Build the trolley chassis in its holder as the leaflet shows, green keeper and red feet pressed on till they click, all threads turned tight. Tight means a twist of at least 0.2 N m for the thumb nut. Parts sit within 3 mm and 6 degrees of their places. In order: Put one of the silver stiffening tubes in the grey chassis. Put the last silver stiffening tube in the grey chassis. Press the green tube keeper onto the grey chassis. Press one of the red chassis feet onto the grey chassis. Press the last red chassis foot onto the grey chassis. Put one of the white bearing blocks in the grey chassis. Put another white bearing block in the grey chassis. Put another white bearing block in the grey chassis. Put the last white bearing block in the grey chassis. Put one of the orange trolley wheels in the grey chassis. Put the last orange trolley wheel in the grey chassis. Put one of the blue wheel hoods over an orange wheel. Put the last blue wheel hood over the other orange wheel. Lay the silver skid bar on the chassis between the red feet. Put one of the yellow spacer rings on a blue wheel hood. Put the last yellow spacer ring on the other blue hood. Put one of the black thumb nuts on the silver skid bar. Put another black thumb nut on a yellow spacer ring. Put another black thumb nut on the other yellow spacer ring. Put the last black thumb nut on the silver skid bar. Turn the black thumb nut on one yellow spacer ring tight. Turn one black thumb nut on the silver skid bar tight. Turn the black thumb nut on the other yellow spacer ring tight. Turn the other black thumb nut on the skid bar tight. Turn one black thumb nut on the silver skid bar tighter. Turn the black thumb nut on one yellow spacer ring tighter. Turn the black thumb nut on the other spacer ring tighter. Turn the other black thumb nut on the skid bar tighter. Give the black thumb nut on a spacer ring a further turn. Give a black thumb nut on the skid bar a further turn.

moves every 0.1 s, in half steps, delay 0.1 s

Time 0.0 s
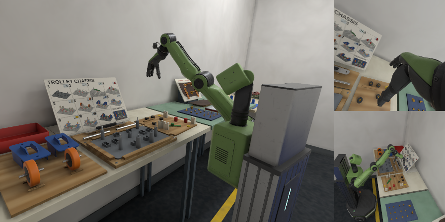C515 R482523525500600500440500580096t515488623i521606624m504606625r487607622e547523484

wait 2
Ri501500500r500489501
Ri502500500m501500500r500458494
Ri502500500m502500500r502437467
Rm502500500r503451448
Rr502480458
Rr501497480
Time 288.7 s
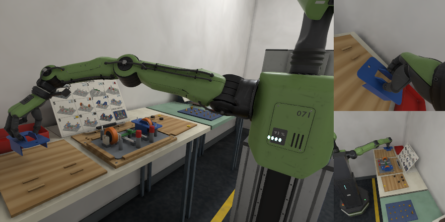C515 R381565401489599507447500415030t515523624i524569625m506568625r490541559e468511413

R515408467491490495500r500501497
R524418448485484496500
R531432438483480497500
R535442438483480497500r500501499
R532454444485482496500
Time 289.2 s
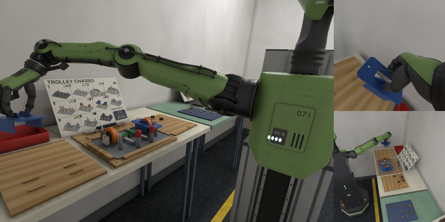C515 R388542386492599491462489408030t515523624i524569625m506568625r490542556e469502411

R526466457489486498500
R516480475494490499500
R506492489
R502498498
hold
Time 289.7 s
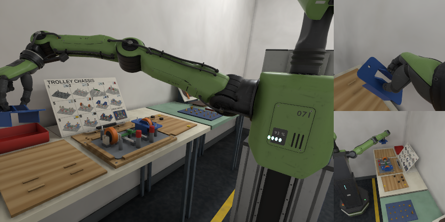C515 R391539381494599487467486407030t515523624i524569625m506568625r490543556e470498411

hold
B496500504
B484500514
B468499527
R507494503 B456499537
B453498539
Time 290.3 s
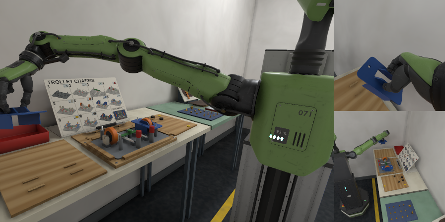C515 R398539376495599486474486405030t515523624i524569625m506568625r490543556e475498412

B457499536
B468499526
B484500513
R496502498 B495500498
B496500482
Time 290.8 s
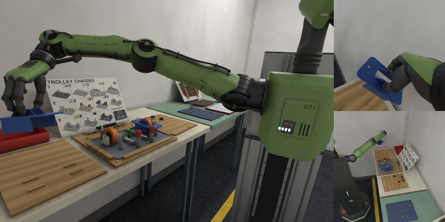C515 R407538372496599486482485403030t515523624i524569625m506568625r490543556e481498415

B492500469
R502496510498500500500 B487500457
B484501446
R502498504 B481501436
R500498502 B479501431
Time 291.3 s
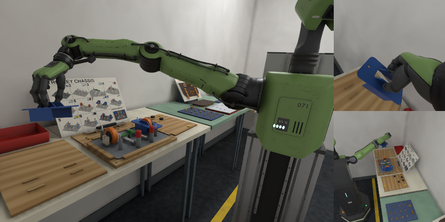C515 R408539409494599487467485407030t515523624i524569625m506568625r490543556e489499443

B478501428
R502498501 B478501426
B478502427
B479501431
Rm499485494r500501500 B481501439
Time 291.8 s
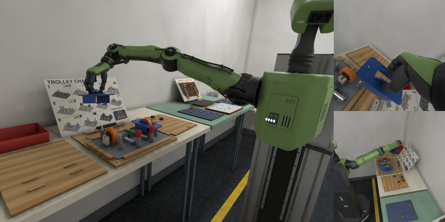C515 R428539478490599489441485421030t515523624i524568625m506568625r490543556e513499483

B484501447
B487501457
R498500497 B490500470
R497500495 B495500484
R497500492
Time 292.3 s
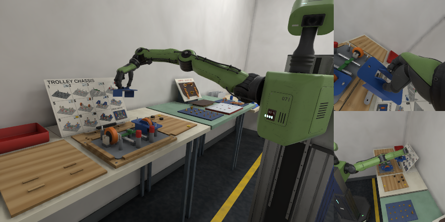C515 R444539507488599490430485430030t516523624i524568625m506568625r490543556e529499501

hold
hold
hold
hold
R497506471499496498500
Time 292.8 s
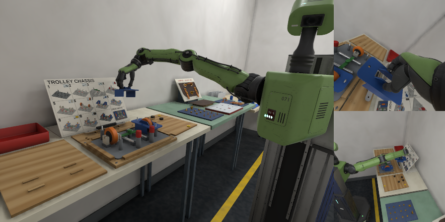C515 R444539507488599490430485430030t516523624i524568625m506568625r490543556e529498501

R491512438497494495500
R490514417498492494500
R490516407499492496500
R492518404501492497500
R495518404501492497500
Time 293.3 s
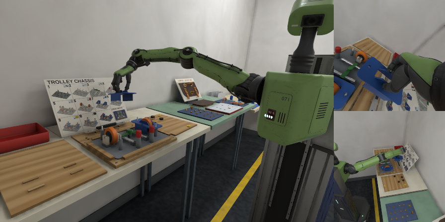C515 R442543488494599489434487426030t516523624i524568625m506568625r490543556e528493496

R497516403503494498500
R500516401506494501500
R503518401507494503500
R505518402508496504500
R508518402509498506500
